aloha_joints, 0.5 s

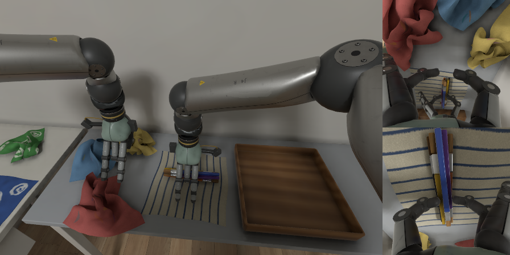R joints 109 -2 -117 85 -65 23 -3, 513 49 22, -4 -1 -100, -100 1 4, 22, tips 0 -21 129, 23 102 130, 0 19 130, -23 100 131. L joints 123 42 -120 108 -76 20 -28, 512 246 106, 0 1 -100, 100 -2 0, 24, tips 0 22 129, 23 -101 131, 0 -20 130, -23 -102 129. Torso joints 616. Base. Camera 139 9 551, 75 7 -66, 9 -100 0
[2.148, 0.728, -2.101, 1.891, -1.326, 0.353, -0.496, 0.19, 0.000, 0.022, 0.129, 0.023, -0.101, 0.131, 0.000, -0.020, 0.130, -0.023, -0.102, 0.129, 1.905, -0.031, -2.039, 1.479, -1.130, 0.410, -0.051, 0.17, 0.000, -0.021, 0.129, 0.023, 0.102, 0.130, 0.000, 0.019, 0.130, -0.023, 0.100, 0.131, 0.616, 0.000, 0.000, 0.000]

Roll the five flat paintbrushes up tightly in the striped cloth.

[2.148, 0.728, -2.101, 1.892, -1.326, 0.353, -0.495, 0.19, 0.000, 0.022, 0.129, 0.023, -0.103, 0.128, 0.000, -0.020, 0.130, -0.023, -0.102, 0.129, 1.940, -0.017, -2.018, 1.492, -1.153, 0.437, -0.055, 0.17, 0.000, -0.021, 0.129, 0.023, 0.103, 0.129, 0.000, 0.019, 0.130, -0.023, 0.102, 0.130, 0.616, 0.000, 0.000, 0.000]
